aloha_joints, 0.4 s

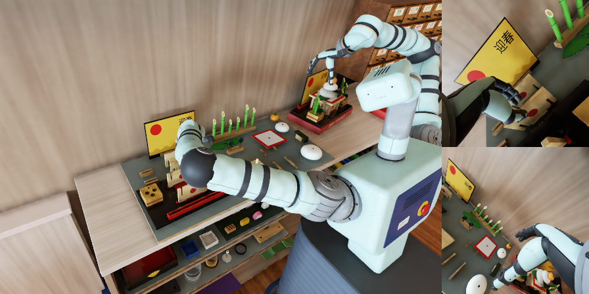R joints 149 66 -81 108 -113 113 -142, 430 -88 1209, 0 0 -100, 100 0 0, 81, tips 13 -10 103, 18 89 104, 3 90 105. L joints 109 86 -108 98 -114 44 -145, 611 367 895, 2 0 -100, -100 0 -2, 18, tips 13 -24 105, 20 -54 105, 5 -55 105. Torso joints 161. Base. Camera -137 696 1584, 65 -44 -62, -53 -85 5
[1.907, 1.500, -1.891, 1.706, -1.994, 0.769, -2.533, 0.23, 0.013, -0.024, 0.105, 0.020, -0.054, 0.105, 0.005, -0.055, 0.105, 2.597, 1.145, -1.409, 1.885, -1.972, 1.978, -2.483, 1.00, 0.013, -0.010, 0.103, 0.018, 0.089, 0.104, 0.003, 0.090, 0.105, 0.161, 0.000, 0.000, 0.000]

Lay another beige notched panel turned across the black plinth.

[1.845, 1.481, -1.888, 1.703, -2.055, 0.704, -2.447, 0.23, 0.013, -0.024, 0.105, 0.020, -0.054, 0.105, 0.005, -0.055, 0.105, 2.598, 1.145, -1.409, 1.886, -1.972, 1.979, -2.483, 1.00, 0.013, -0.010, 0.103, 0.018, 0.089, 0.104, 0.003, 0.090, 0.105, 0.161, 0.000, 0.000, 0.000]
